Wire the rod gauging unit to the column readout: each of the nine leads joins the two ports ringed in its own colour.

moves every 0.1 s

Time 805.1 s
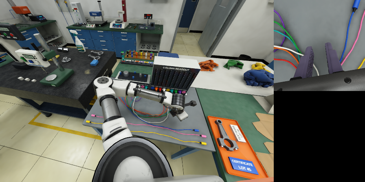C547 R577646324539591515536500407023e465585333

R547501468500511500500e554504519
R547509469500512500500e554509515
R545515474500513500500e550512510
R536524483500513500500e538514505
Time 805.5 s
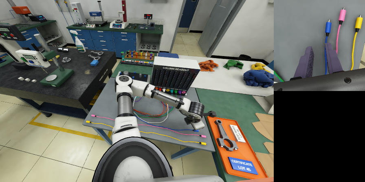C547 R597650311541591508519500402023e488589340

R527528491500512499500e526515501
R517524497500509499500
R509517499500506500500
R504508500
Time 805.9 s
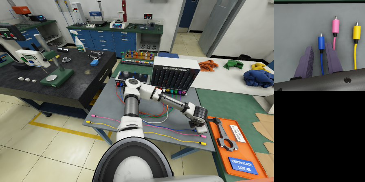C547 R605660308542591502505500400023e496594340

R501503500
hold
hold
R501501500500502500500
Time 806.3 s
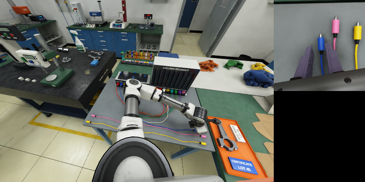C547 R605661308542591502504500400023e497595340

R502503500500505500500
R503506501500508500500
R504509501500510500500
R504514501499509500500
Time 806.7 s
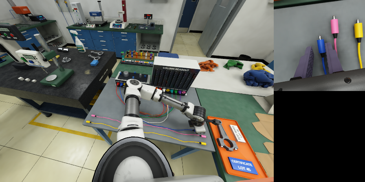C547 R607664309542591497492500400023e497595340

R504516500499506500500
R502514500e504505499
R501510500e502502500
hold
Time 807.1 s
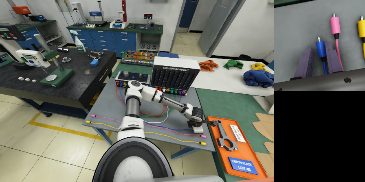C547 R608669309542591495488500401023e499597340

hold
R500500500500500500476
hold
hold
hold
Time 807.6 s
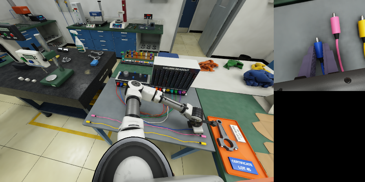C547 R608669309542591495488500401014e499597340

hold
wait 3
R498491502500497500500
R496480506500494500500
R492466512501489500500
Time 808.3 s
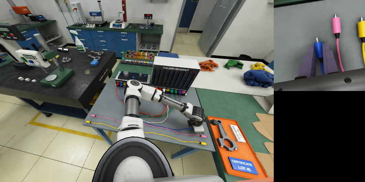C547 R607665310542591496493500400013e497596340

R487458517501484500500e483478502
R479463524500482500500e475479500
R473474531500481500500e469486497
R467486537500481500500e463492494
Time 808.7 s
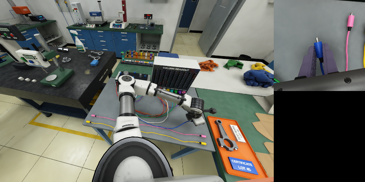C547 R599650320542591508518500402013e487588340

R463495540500482500500e460496491
R461500542500482500500e459498489
R460500542500482500500e463495488
R460500541500482500500
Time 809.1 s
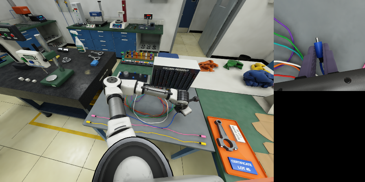C547 R582649338538591519544500410013e470586335

R460499541500482500500
R461499542500482500500
R461500542500482501500e475497487
R460500541500482501500e477496487
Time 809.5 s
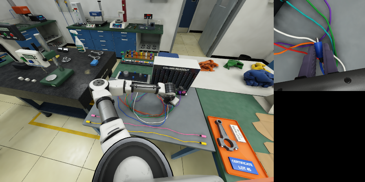C547 R566649355532591528566499425013e457586329

R459499541501482500500e479495487
R459500541501482500500
R460500541500482500500
R464504541500481500500
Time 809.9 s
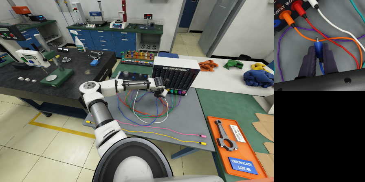C547 R548649373524591535584500445013e448586324

R470510539500481501500e499505499
R480517534500484501500e506506504
R490521528501487500500e510511506
R497519519501490500500e510510506
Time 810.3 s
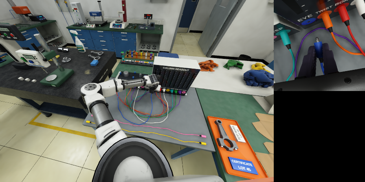C547 R539655388514591540595500467013e450589325

R500514511500494500500
R501507505500497500500
hold
R500500500
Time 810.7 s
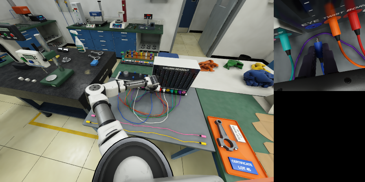C547 R539659391511591541596500473013e452591326

hold
R500499501500499500500
R502499506500495500500
R504498511499492501500
R505499512499494501500
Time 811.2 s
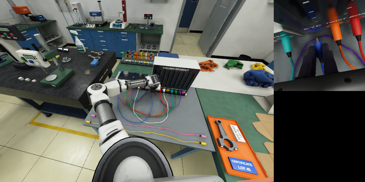C547 R540659394508591541598500480013e455591328

R503499512
R502500514
R502500516
R502499514
